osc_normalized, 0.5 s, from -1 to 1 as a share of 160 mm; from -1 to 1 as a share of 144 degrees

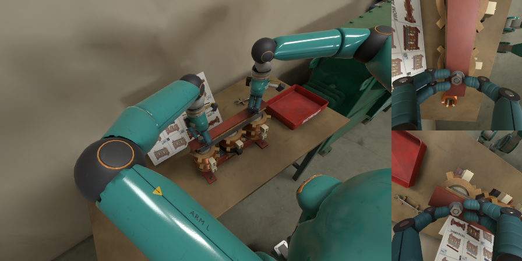R 511 -139 226, 0 -1 -100, -53 85 -1, 22, tips 0 -21 129, 12 19 131, -12 18 130. L 514 124 227, 0 2 -100, -100 -2 0, 22, tips 0 21 129, 12 -19 131, -12 -18 130. Base. Camera 153 271 755, 60 -22 -77, -52 -84 -16

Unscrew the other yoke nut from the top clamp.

[-0.001, 0.001, 0.000, 0.001, -0.007, -0.410, 0.66, 0.000, 0.000, 0.000, 0.000, 0.000, 0.000, 0.000, 0.000, 0.000, -0.002, -0.003, -0.001, 0.000, 0.006, -0.412, 0.64, 0.000, 0.000, 0.000, 0.000, 0.000, 0.000, 0.000, -0.006, 0.003, 0.000, 0.000, 0.000]
